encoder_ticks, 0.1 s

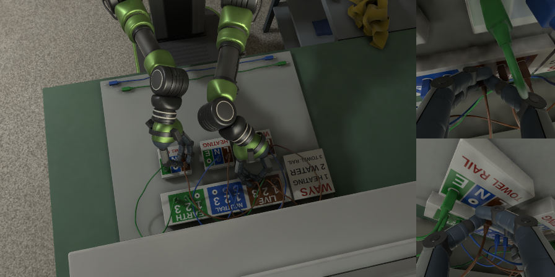R joints -15 12 93 141 56 83, 690 -109 60, 56 22 -80, -62 76 -22, 0, tips 0 -8 143, 12 -4 140, -12 14 148. L joints -23 35 57 118 75 122, 779 80 60, 63 8 -77, 15 96 22, 0, tips 0 6 143, 12 0 142, -12 -14 148. Torso joints 546. Base. Camera 899 -115 992, -27 9 -96, 20 98 4
1878,2184,3110,3651,2680,2987,0,0,-8,143,12,-4,140,-12,14,148,1791,2448,2695,3393,2900,3433,0,0,6,143,12,0,142,-12,-14,148,546,0,0,2048

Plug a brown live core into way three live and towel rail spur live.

1877,2181,3122,3651,2688,2981,0,0,-7,142,12,-2,140,-12,15,147,1789,2443,2710,3394,2908,3425,14,0,18,146,12,-13,147,-12,-14,147,547,0,0,2048
